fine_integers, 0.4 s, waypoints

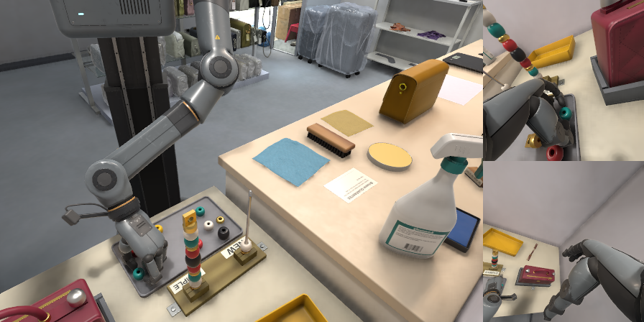R 549 -130 551, 0 0 -100, 100 0 0, 96, tips 17 -13 122, 29 106 123, 6 107 125, -18 107 121. L 578 2 11, 12 -13 -98, -68 -74 2, 16, tips 17 -23 108, 26 -69 109, 6 -44 74, -13 -40 67. Base. Camera 977 97 606, -76 22 -61, 24 97 4
54946,-13044,55067,-22199,-22216,10,9600,1683,-1271,12193,2906,10596,12350,560,10700,12461,-1797,10679,12108,57811,224,1069,28448,-11083,2432,1637,1714,-2337,10762,2595,-6870,10901,560,-4378,7446,-1306,-3980,6691,0,0,0

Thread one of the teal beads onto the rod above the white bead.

54922,-12994,55084,-22199,-22219,6,9600,1682,-1267,12195,2905,10594,12350,560,10697,12462,-1797,10676,12109,57827,215,652,28437,-11075,2451,1415,1716,-2546,10760,2600,-6632,10848,560,-4379,7457,-1314,-3968,6691,3,0,2
